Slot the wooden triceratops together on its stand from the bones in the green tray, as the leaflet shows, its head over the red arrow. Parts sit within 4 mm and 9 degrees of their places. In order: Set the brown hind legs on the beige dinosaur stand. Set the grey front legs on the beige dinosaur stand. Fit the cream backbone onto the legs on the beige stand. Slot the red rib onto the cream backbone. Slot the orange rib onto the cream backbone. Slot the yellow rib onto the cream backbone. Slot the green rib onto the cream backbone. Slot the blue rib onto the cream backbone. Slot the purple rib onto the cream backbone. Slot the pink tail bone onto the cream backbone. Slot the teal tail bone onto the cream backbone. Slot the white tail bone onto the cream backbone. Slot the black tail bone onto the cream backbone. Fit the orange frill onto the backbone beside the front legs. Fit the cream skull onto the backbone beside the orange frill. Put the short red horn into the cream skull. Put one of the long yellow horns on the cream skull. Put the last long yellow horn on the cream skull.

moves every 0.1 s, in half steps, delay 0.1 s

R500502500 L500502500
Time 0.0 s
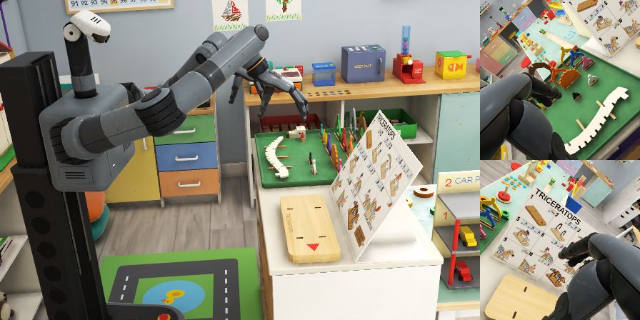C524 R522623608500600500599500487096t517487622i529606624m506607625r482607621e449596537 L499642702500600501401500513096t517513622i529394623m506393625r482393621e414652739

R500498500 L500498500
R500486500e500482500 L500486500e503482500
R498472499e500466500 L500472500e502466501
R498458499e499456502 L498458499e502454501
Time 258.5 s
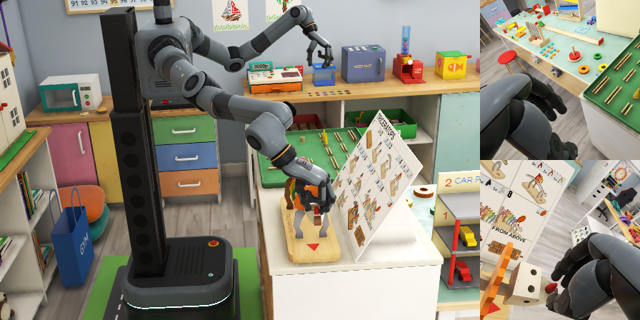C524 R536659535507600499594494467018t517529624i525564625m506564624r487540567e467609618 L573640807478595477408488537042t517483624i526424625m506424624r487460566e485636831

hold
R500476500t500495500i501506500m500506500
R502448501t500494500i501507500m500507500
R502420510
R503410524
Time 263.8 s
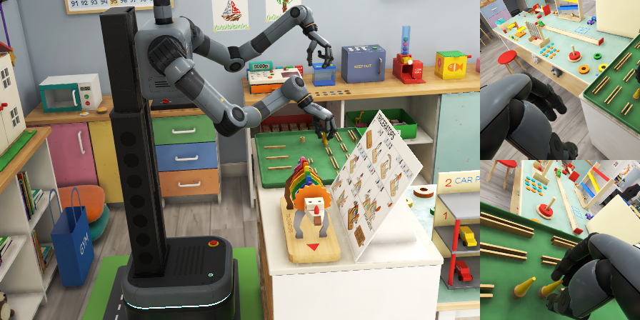C524 R570691730506600497588494452018t517530624i525563625m506566624r487540567e482653678 L573640807478595477408488537042t517483624i526424625m506424624r487460566e485637831

R500514500t500504500i499493499m500495500
Rt500504500i500499499m500495500
Rt500505500m500495500
Rt500505500m500495500
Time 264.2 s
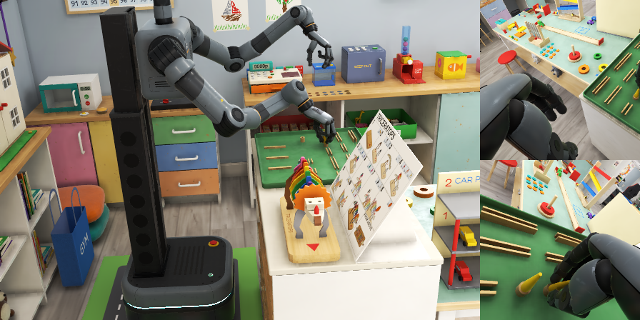C524 R570694730506600497588494452009t517534624i525559625m506560624r487540567e482653678 L573640807478595477408488537042t517483624i526424625m506424624r487460566e485637831

Rt500499500m500495500
Ri500499500m500495500
Rt500503499m500500499
Rt500509498i500497499m500499499r500500499
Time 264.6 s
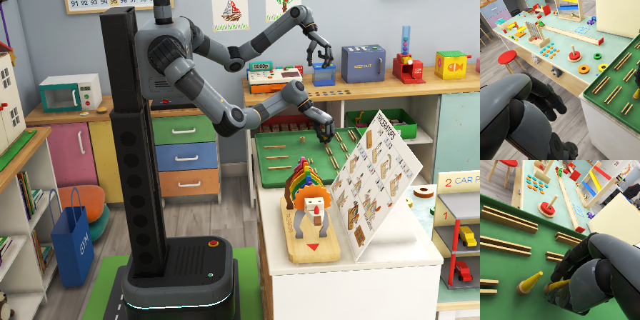C524 R570694730506600497588494452006t517535624i525561625m506554625r487540567e482653678 L573640807478595477408488537042t517483624i526424625m506424624r487460566e485637831

Rt501514496i500494498m500497498r500500497
Rm500496498
R500492500t501508497r500500497
R500480500m500498499r500500497
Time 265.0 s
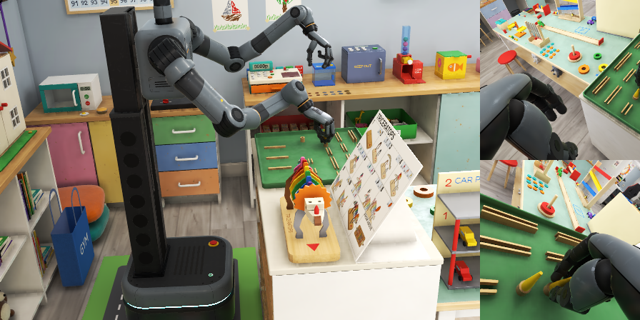C524 R570694730506600497588494452001t516539623i525561625m506553623r487540564e482653678 L573640807478595477408488537042t517483624i526424625m506424624r487460566e485637831

R500466500i499493498m500499500r500500497
R500458500t502507498r500500497e512488495
R500458500e514488496
R500462500r500501497e511490499
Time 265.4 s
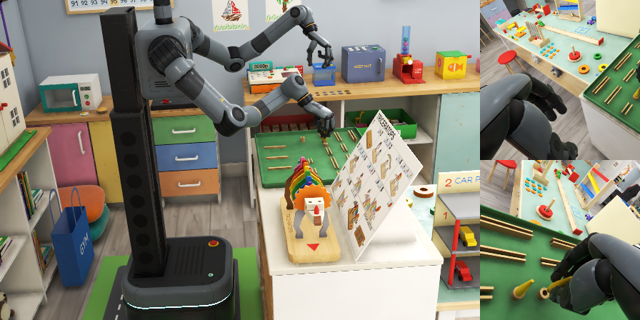C524 R570688730506600497588494452001t516539623i525561625m506552623r487540561e483652677 L573640807478595477408488537042t517483624i526424625m506424624r487460566e485636831

R500476500e508494499
R500490500
Rm500501500r500501498
hold
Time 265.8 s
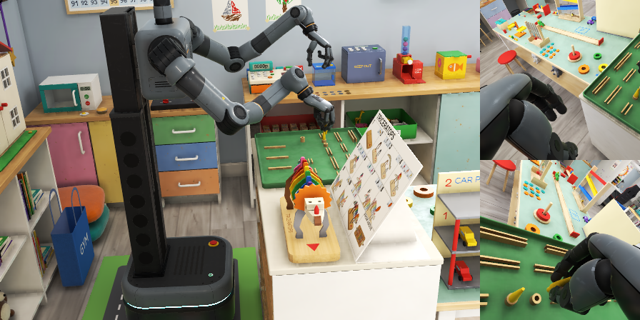C524 R570682730506600497588494452001t517539623i525561625m506552623r487541558e484651677 L573640807478595477408488537042t517483624i526424625m506424624r487460566e485637831

hold
R496498480500502500500
R491492455500504500500
R486486430502504501500
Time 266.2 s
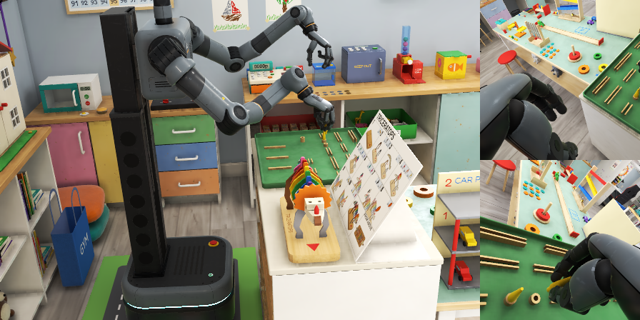C524 R570681728506600497587494451001t517539623i525561625m506553623r487542557e483652674 L573640807478595477408488537042t517483624i526424625m506424624r487460566e485637831

R482482413500504503500
R478478402499506502500
R478478400499506502500t502509497i499492497m500499500r500501500e469500434
R479478398499506502500t502510497i499491497m500498500e468496433
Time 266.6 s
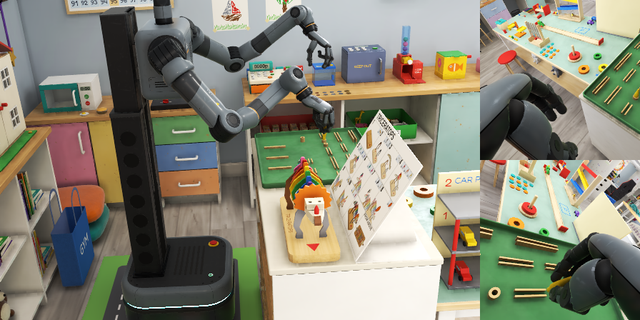C524 R566677711505600497586495449001t517539623i525561625m506553623r487542557e478653665 L573640807478595477408488537042t517483624i526424625m506424624r487460566e485637831

R479476398499506502500t502511496e467494437
R478478400499506502500i499491497e464494443
R478478400499506502500t502512496i499490497m500499499e465492446
R479476398499506502500e463488448
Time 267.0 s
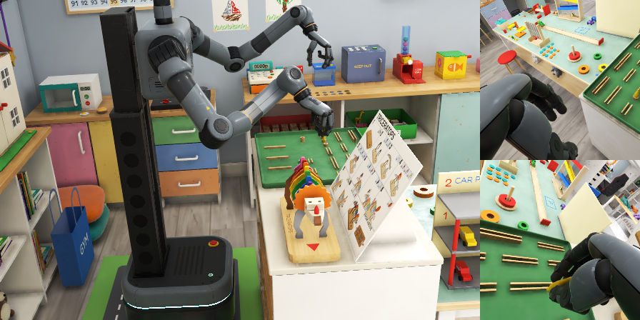C524 R561671687504600497583495445000t517540623i525561625m506552624r486543556e468652648 L573640807478595477408488537042t517483624i526424625m506424624r487460566e485637831

R479476398499506502500e462486452
R479476398499506502500e462484455
R478478400499508502500e461482456
R478478400e461482459
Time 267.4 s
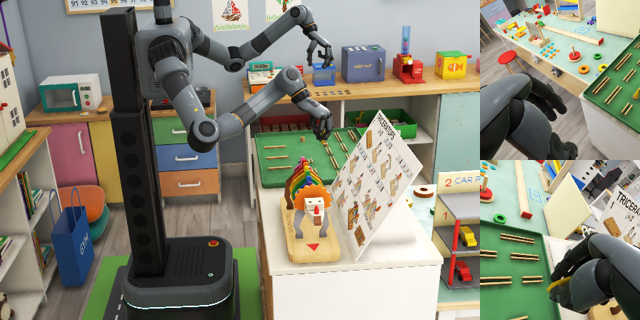C524 R558666667503600496581495442000t517540623i525561625m506552623r486543556e462650640 L573640807478595477408488537042t517483624i526424625m506424624r487460566e485637831

R480478401499506502500e463482463
R481478399499506502500e466480466
R479476398499506502500e465478467
R478476400499506502500e467480471
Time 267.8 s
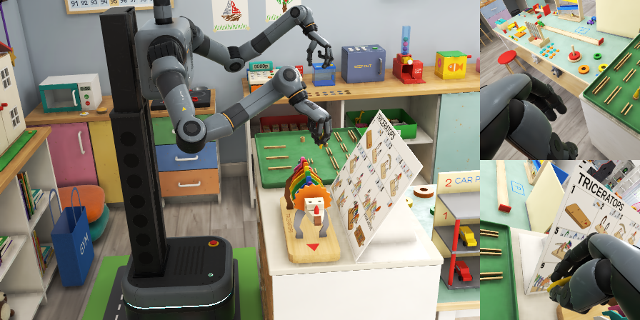C524 R553661642502600496578496438000t517540623i525561625m506552623r486543556e451645630 L573640807478595477408488537042t517483624i526424625m506424624r487460566e485637831

R477476398499508502500e470478474
R478478400499508502500e473478477
R479478398499506502500e477478478
R479476398499506502500e479478479
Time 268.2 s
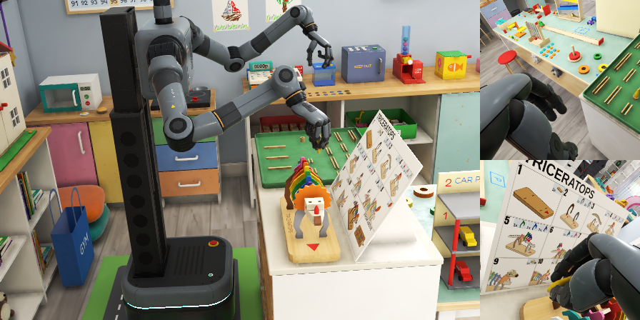C524 R549656623501600496575497434000t517540623i525561625m506552623r486543556e446642626 L573639807478595477408488537042t517483624i526424625m506424624r487460566e485636831

R479478398500506500500
R478478400500506500500
R479476398497506500500
R479476398497506500500
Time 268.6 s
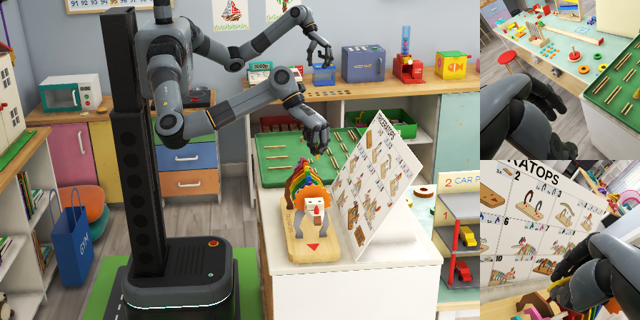C524 R544651601500600496572497431000t517540623i525561625m506552623r486543556e442638622 L573640807478595477408488537042t517483624i526424625m506424624r487460566e485636831

R478476400499506502500
R478478400499506502500
R479476398499506502500t503511496i499489496m500500501
R478476400499506502500e507462482
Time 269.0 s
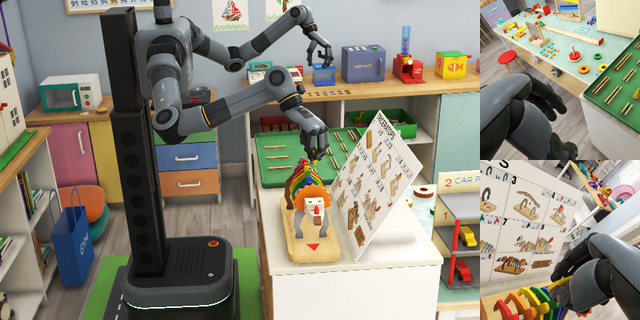C524 R540645579499600495570498428000t517540623i525561625m506552623r486543556e442633619 L573640807478595477408488537042t517483624i526424625m506424624r487460566e485636831

R478476400497506500500
R478484402497506500500
R481492405498506499500
R484516420500506500500
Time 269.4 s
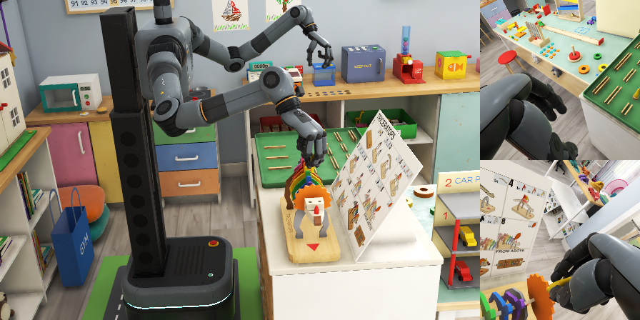C524 R535640555498600495566498425000t517540623i525561625m506552624r486543556e446624615 L573640807478595477408488537042t517483624i526424625m506424624r487460566e485637831

R488544443
R493558468497502500500
R498556487
R498538499
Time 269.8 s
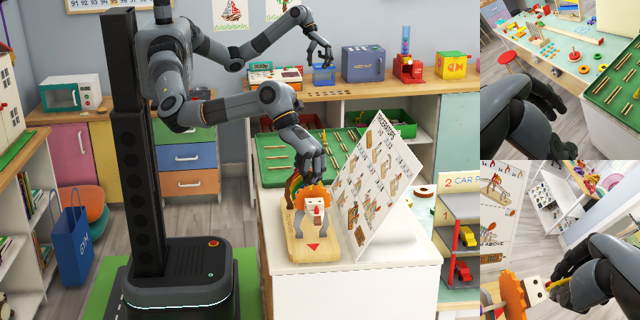C524 R533647544497600496564498424000t517540623i525561625m506552624r486543556e447624616 L573640807478595477408488537042t517483624i526424625m506424624r487460566e485637831

hold
hold
hold
R500508503497500500500
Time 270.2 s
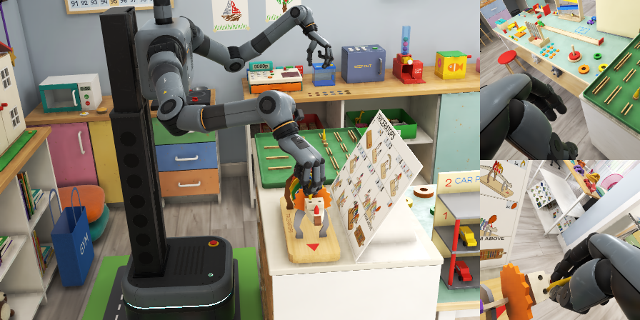C524 R533652544498600495564498423000t517540623i525561625m506552624r486543556e447626616 L573640807478595477408488537042t517483624i526424625m506424624r487460566e485636831

R500512503494500500500
R500512503
R500508500
R500508500
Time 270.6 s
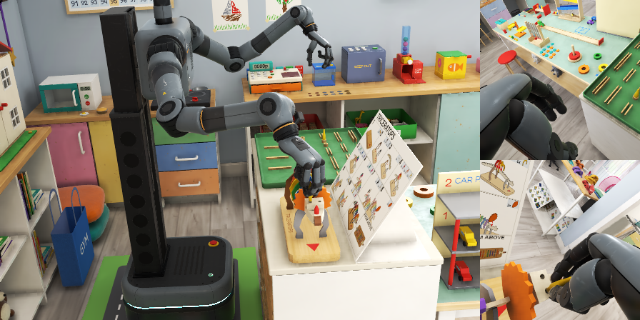C524 R533653545497600492564496424000t517540623i525561625m506552624r486543556e446627617 L573640807478595477408488537042t517483624i526424625m506424624r487460566e485636831

R500508500
hold
hold
hold
